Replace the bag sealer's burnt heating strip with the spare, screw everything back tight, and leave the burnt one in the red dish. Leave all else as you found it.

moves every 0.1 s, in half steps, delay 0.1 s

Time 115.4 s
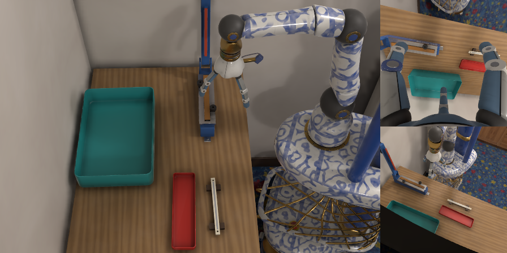C553 R522793505501600501467501406142t500418647i571541647m429541647e603734509

hold
R499506503500520500500t500506500i495497500m505497500
R495514509498548501500t500512500i490494500m510494500
R490526518498578501500t500511500i490494500m510494500
R488536521498600501500t500509499i491495499m509495499
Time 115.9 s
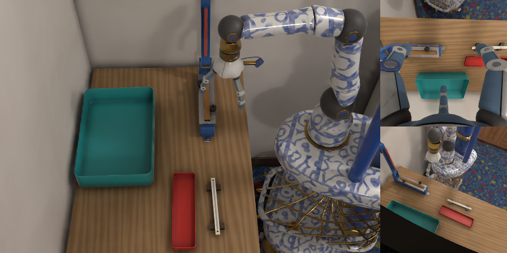C553 R522795506500600500452500412134t500425647i565538647m435538647e603734509

R486546526500612500500t500506500i491495500m509495500
R484552532500616500500t500505500i490495500m510495500
R481556535500614500500t500506500i490494500m510494500
R481558535500614500500t500507500i490494500m510494500
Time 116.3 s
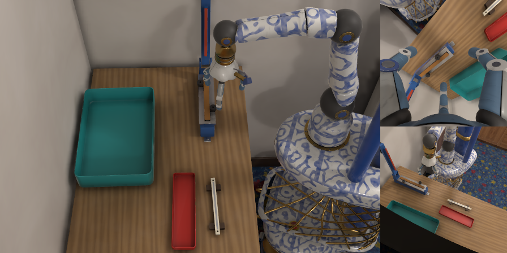C553 R518805512500600500402500480106t500436647i552530647m448530647e600734509

R482558532500614500500t500508500i490494500m510494500
R484558532500616500500t500508500i490494500m510494500
R483558530498614501500t500508500i490494500m510494500
R483560530498616501500t500508500i490494500m510494500
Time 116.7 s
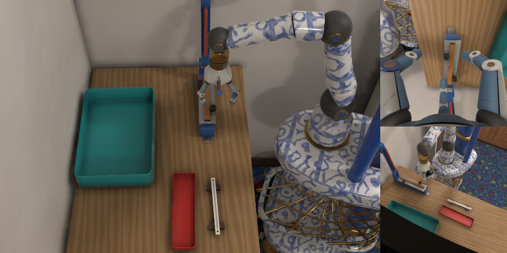C553 R515818519501600500419501558081t500446647i540523647m460523647e594736509

R486558526500616500500t500508500i489494500m511494500
R488552521500614500500t500511500i489494500m511494500
R491542515501604502500t500512500i495497500m505497500
R496532511501590502500t500512500i496497500m505497500
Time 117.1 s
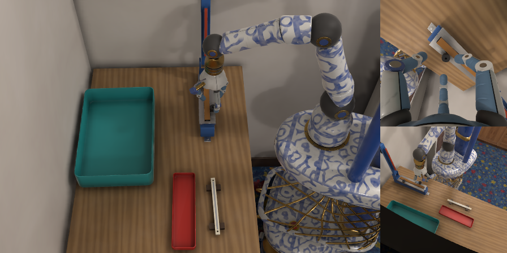C553 R512828524501600499478501598058t500455647i529517647m471517647e587738509

R500520504500560500500t500512500
R499508503500528500500t500506498i490495497m509495497
R500502500t500519493i474485487m525486487
Rt500501500i499500500m501500500
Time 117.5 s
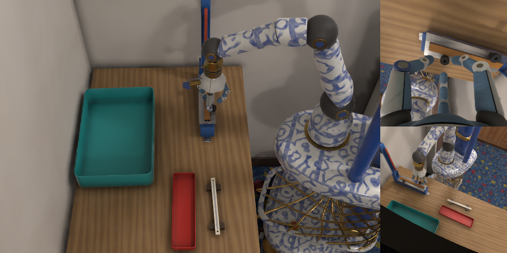C553 R511833525500600500523500597040t500469646i523513646m477513646e584739508

Rt500496502
R501506502t500496504i512507506
R504518505t500501501
R506526508m498501501
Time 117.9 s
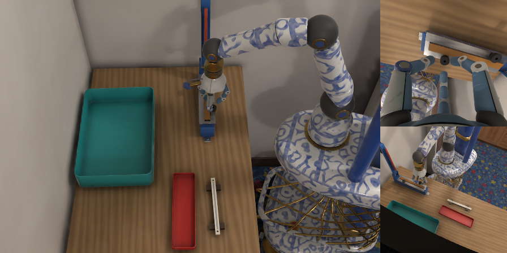C553 R512834525500600500523500597035t500472647i521512646m479512646e585739508

R506528508
R505526506
R505522506
R504514505
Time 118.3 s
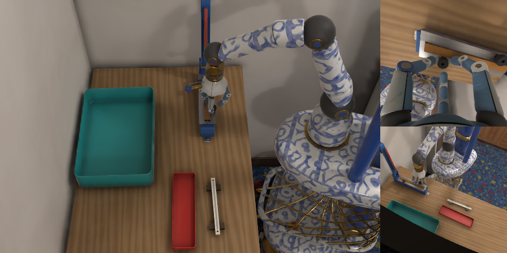C553 R513840527500600500523500597035t500474646i522513647m478513647e583739509

hold
hold
hold
R500502500
R500504500
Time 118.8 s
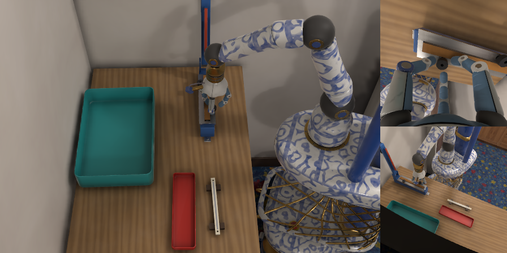C553 R513841527500600500523500597035t500474646i522513647m478513647e583739509

R500504500
R500504500
R500506500
R500500500
hold
Ri501500501
hold
R500500500
Ri501500500
R497500499t500504500i496498500m504497500
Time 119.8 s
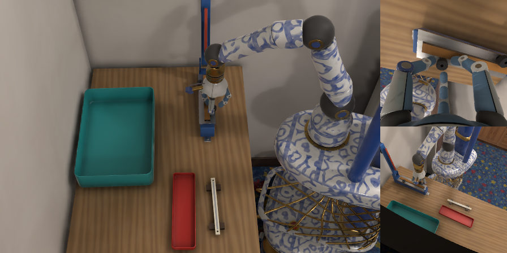C553 R513841527500600500523500597035t500474646i522513647m478513647e582739509

R495496498t500505500i496497500
R492496497t500505500i496497500m505497500
Rt500505500i495497500m505497500
Rt500505500i495498500m505497500
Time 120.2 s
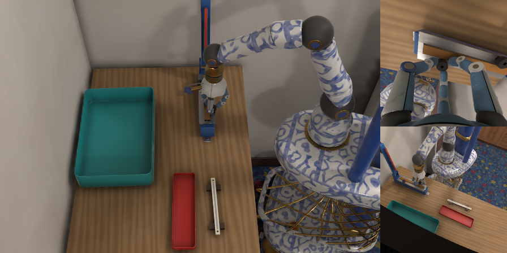C553 R512841527500600500523500597025t500479646i518510647m482510647e582740509

Rt500502500i495498500m501500500
Rt500499500i495497500m500500499
Rt500503499i498498499m504497498
Rt500509496i492495495m512493494
Rt500513495i487493492m517490492
Rt500512495
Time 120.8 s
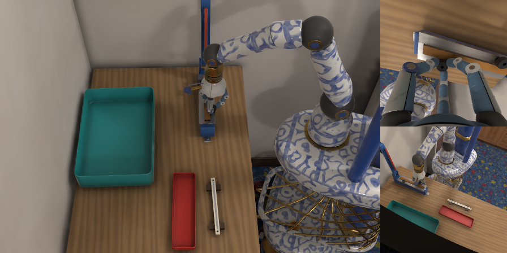C553 R512841527500600500523500597018t500482647i513507646m484509647e582740509

R500498500
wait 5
R500496500500482500500
R500496500500460500500
R501498502501436502500
R501498502501420502500
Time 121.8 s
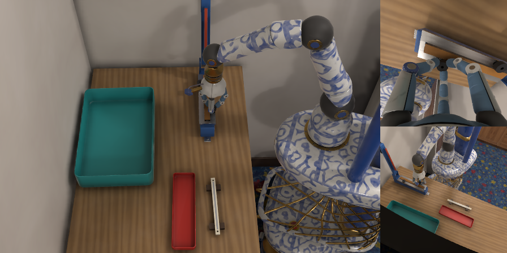C553 R512841527500600500510500599018t500482647i513508646m484509647e582740509

R501496502500404500500t500512494i487492492m516490491
R501496502500390500500t500514493i485492491m517489490
R501498502503384501500t500516492i483491489m518488489
R502496504503384501500t500517492i482491489m519488489
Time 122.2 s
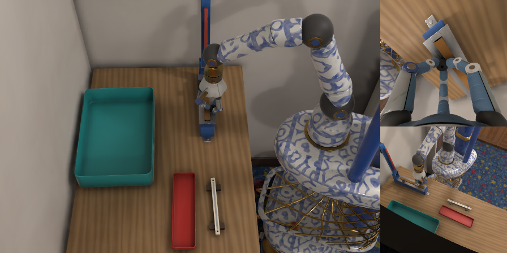C553 R512841527500600500446500584018t500481647i513507646m485509647e582739511

R502496504500384500500
R501496506500384500500
R501496506503384501500
R501496506503384501500
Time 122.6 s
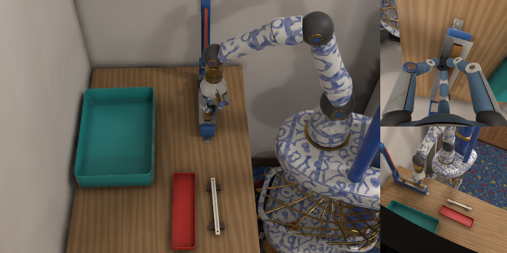C553 R512841526500600499401500517018t500481647i514507647m486509647e583739513

R499496507502384499500i480491488m516487489
R499496507500384500500
R499496507501384502500
R497496508501382502500m515485489
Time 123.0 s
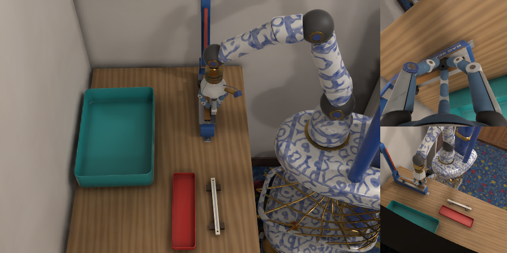C553 R512841526501600500421500439018t500482647i514507647m487510647e583739516

R496496506503382501500
R496496506501384502500
R496496506501386502500
R494496505501386502500
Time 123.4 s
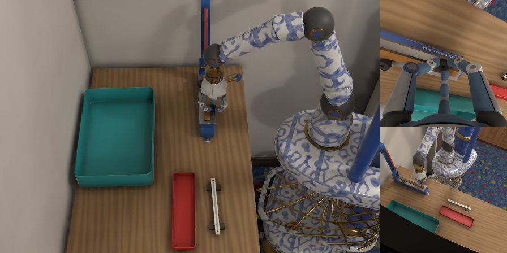C553 R513841526500600500494500400018t500483646i514508647m487510647e584739518

R494496505501384502500
R495496502501382502500
R495496502502384504500t500513493i479488487m516483488
R495496502502388504500
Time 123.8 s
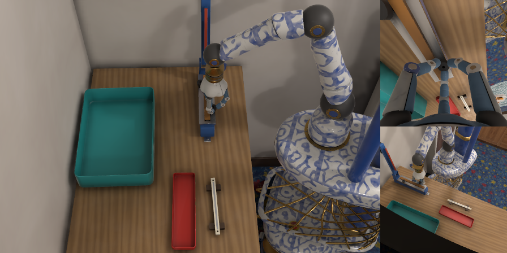C553 R513841527501600500569499428018t500484646i514509647m485511647e584740521

R496496500501412502500
R496498500500438500500e502506532
R497498499500452500500i482487488m520485488e504512566
R497498499500454500500e505522592
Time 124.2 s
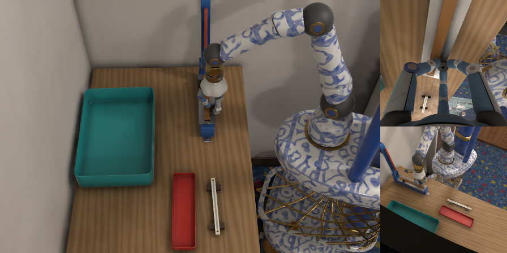C553 R513841527501600500598499480018t500484646i512509646m483509647e584740524

R497498497501458502500e506530599
R495496498499472503500i483489489m521487488
Re503512530
R497496497
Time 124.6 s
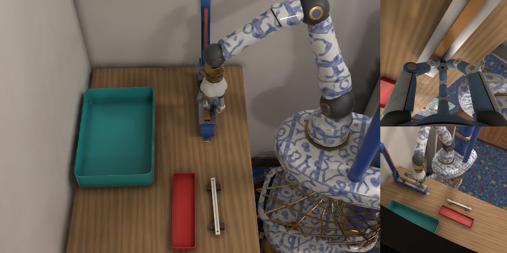C553 R513841527500600500599500512017t500483646i511508646m483509647e585745541

hold
Rt500511495i486490491m517489491
R499496498t500504498i494496497m507496497
R501496497500502500500t500499500i501500500m499500500e502502510
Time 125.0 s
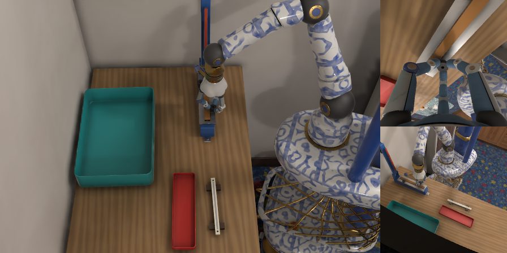C553 R513841527500600500599500513018t500483646i512509646m483509648e585745542

R501496497500514500500t500499500i501501500m499500500e501504513
R499498498500530500500t500499500i501501500m498501500
R499500498500562500500t500498499i501501499
R499500498498594501500t500496499i504502499m496502499
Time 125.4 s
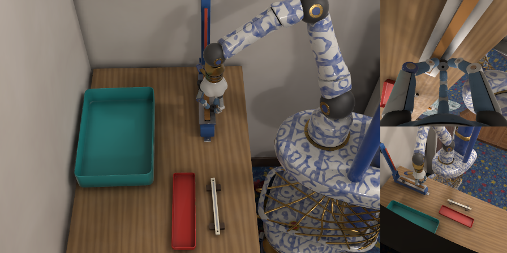C553 R512840527500600500600500498023t500481647i515510647m481510648e585745543

R500500500498612501500t500497500i506502499m498502499
R500498500500616500500t500498501i505502500m499501499
R500498500499618498500t500499501i503501501
R500500500500618500500
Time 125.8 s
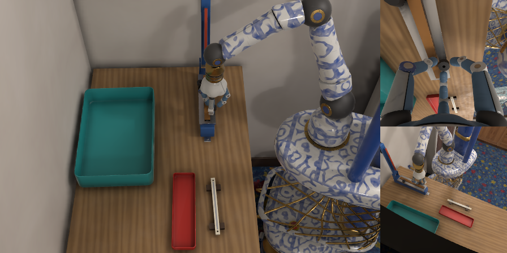C553 R512840527500600500569500427031t500477647i520512646m479512647e585743536

R500500500500618500500
R500498500500616500500i500499500
R498500501497616499500
R498500501497616499500
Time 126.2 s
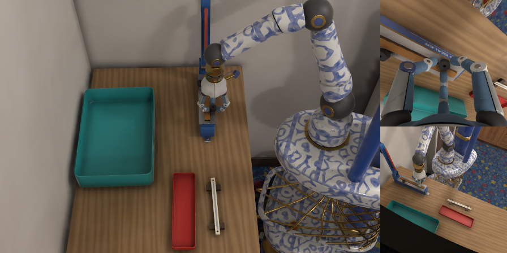C553 R512840527500600500501500400031t500477647i521512647m479512647e585741530

R500500500499618498500
R500500500500618500500
R500500500500618500500
R500498500500616500500
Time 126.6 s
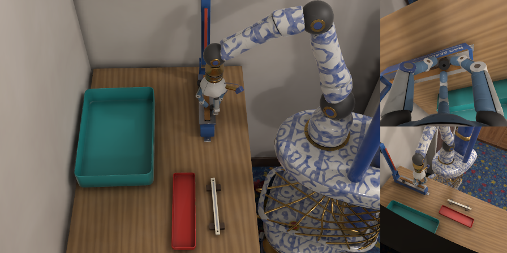C553 R512840527500600500419500441031t500477647i521512647m479512647e585740526

R500498500499616498500
R500500500497618499500
R500500500498618501500
R500500500500618500500
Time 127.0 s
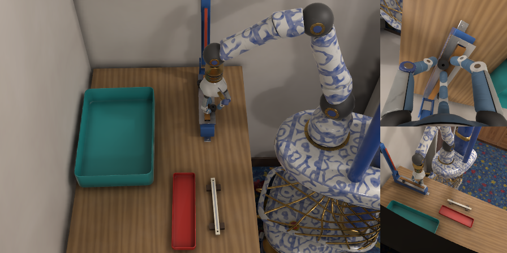C553 R512840527500600500402500522031t500477647i521512647m479512647e584740522

R500500500500616500500
R500500500500618500500
R500498500498618501500
R500498500498618501500
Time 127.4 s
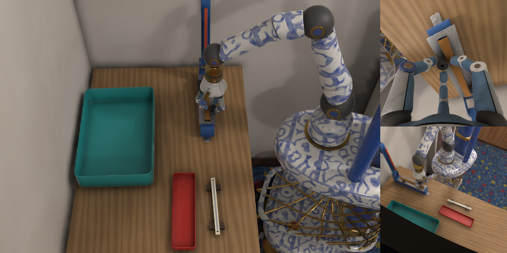C553 R512840527500600500451500587031t500477647i521512647m479512647e584739519

R500500500499618498500
R500500500499618498500
R498500501500618500500
R500500500500618500500
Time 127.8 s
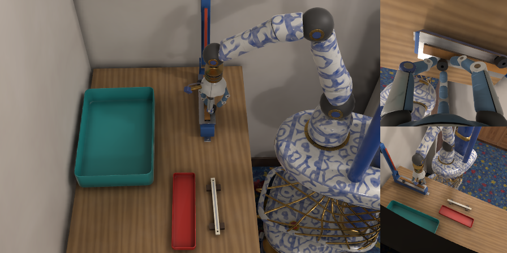C553 R512840527500600500533500594031t500477647i521512647m479512647e583739517

R502500499498618501500
R500500500498618501500
R500500500500616500500e498500496
R500500500499612498500
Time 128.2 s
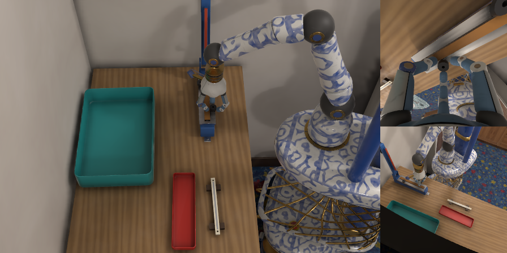C553 R512840527500600500593501537031t500477647i521512647m479512647e583739515

R500500500500574500500
R500500500500532500500
hold
hold
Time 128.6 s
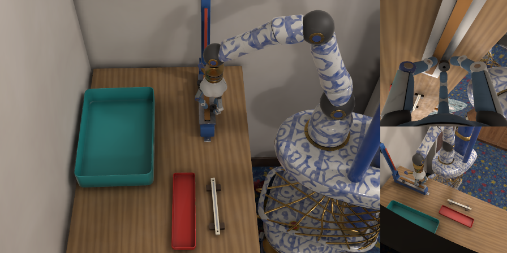C553 R512840527500600500600500494031t500477647i521512647m479512647e583739514

R503498501t500503500i497499500m502499500
R505498502t500506500i495497500m504498500
Ri495497500m504498500
R503500501500498500500t500506500i495497500m505498500
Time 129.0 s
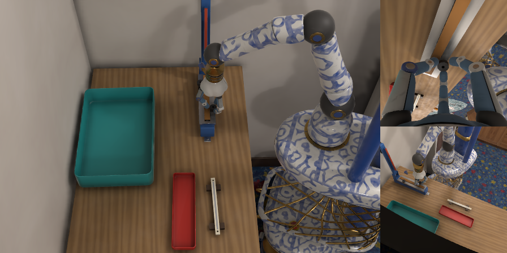C553 R513840527500600500600500494026t500480647i519511647m481511647e583739514

R501500502500486500500t500501500i495497500m501500500
R501500502500468500500t500500499i495497499
R500500500500434500500t500503499i498499499m503499499
R499500498502402499500t500509497i494496497m510495496
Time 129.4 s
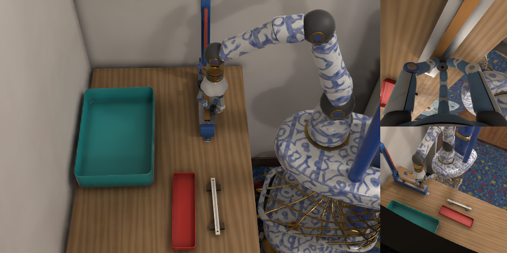C553 R513840527500600500599500511021t500481647i513508647m481511647e584739514

R497500499502386499500t500513495i489494494m515491493
R499500498500384500500t500516492i485491490m518489489
R499500498500384500500m518489490
R500500500500382500500t500515493m517489490
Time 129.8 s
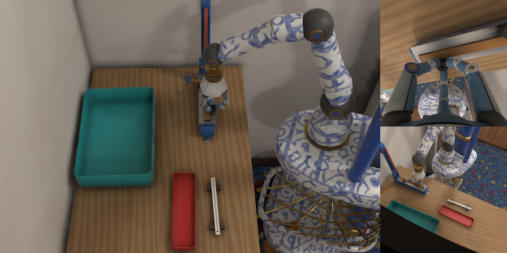C553 R512840527500600500561500579017t500483647i512507646m483510647e583739516

R502498499500382500500i486492492
R503498501501382502500
R503500501501382502500
R503500503502382499500
